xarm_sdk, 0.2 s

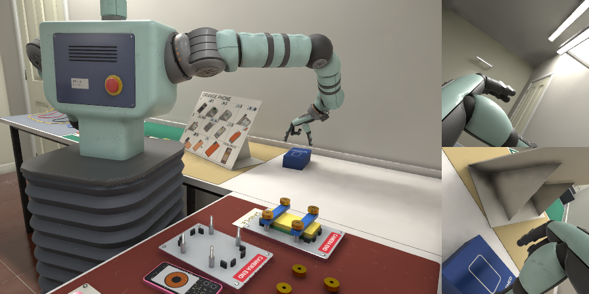R 465 -464 97, 13 1 -99, 17 98 3, 58, tips 12 -9 103, 12 87 104, 5 37 57. L 487 327 483, 97 21 11, 24 -87 -44, 81, tips 13 10 103, 18 -89 104, 3 -89 105. Base. Camera -729 -521 386, 92 28 -27, 30 -96 2
right.set_servo_cartesian([465.2, -464.4, 96.8, 178.3, 7.4, 169.8])
right.set_gripper_position(616)
right.move_thumb(12.5, -9.0, 103.5)
right.move_index(12.4, 86.7, 104.3)
right.move_middle(5.4, 37.4, 57.3)
left.set_servo_cartesian([487.0, 327.0, 483.4, -75.7, -63.0, -90.5])
left.set_gripper_position(850)
left.move_thumb(12.7, 10.3, 103.3)
left.move_index(17.8, -89.0, 104.3)
left.move_middle(3.4, -89.5, 105.3)
base.move(0.0, 0.0, 0.0)

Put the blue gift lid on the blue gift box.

right.set_servo_cartesian([431.9, -459.0, 119.9, 178.1, 7.1, 169.9])
right.set_gripper_position(632)
right.move_thumb(12.4, -9.7, 103.1)
right.move_index(12.4, 87.7, 103.7)
right.move_middle(5.4, 37.0, 60.9)
left.set_servo_cartesian([486.7, 326.9, 483.5, -75.7, -63.0, -90.5])
base.move(0.1, 0.0, 0.0)
